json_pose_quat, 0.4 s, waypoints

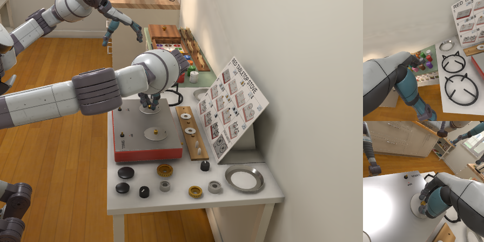R 740 103 88, 1 0 -100, -56 83 -1, 17, tips 20 40 153, 34 77 155, 9 78 155. L 642 414 244, 1 1 -100, -94 -34 -1, 119, tips 22 29 142, 30 -145 144, 6 -145 145. Base. Camera 576 -1195 843, 19 82 -53, 98 -18 8
{"right": {"position": [0.740, 0.103, 0.088], "rotation": [0.003, -0.295, 0.955, -0.002], "gripper": 0.017, "thumb": [0.020, 0.040, 0.153], "index": [0.034, 0.077, 0.155], "middle": [0.009, 0.078, 0.155]}, "left": {"position": [0.642, 0.414, 0.244], "rotation": [0.005, -0.818, 0.575, -0.002], "gripper": 0.119, "thumb": [0.022, 0.029, 0.142], "index": [0.030, -0.145, 0.144], "middle": [0.006, -0.145, 0.145]}, "base": [0.000, 0.000, 0.000]}

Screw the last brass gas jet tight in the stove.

{"right": {"position": [0.742, 0.105, 0.088], "rotation": [-0.002, -0.691, 0.723, -0.005], "thumb": [0.021, 0.040, 0.153], "index": [0.033, 0.076, 0.155], "middle": [0.009, 0.076, 0.155]}, "left": {"position": [0.643, 0.415, 0.244], "rotation": [0.004, -0.818, 0.575, -0.002], "thumb": [0.022, 0.030, 0.142], "middle": [0.006, -0.146, 0.145]}}
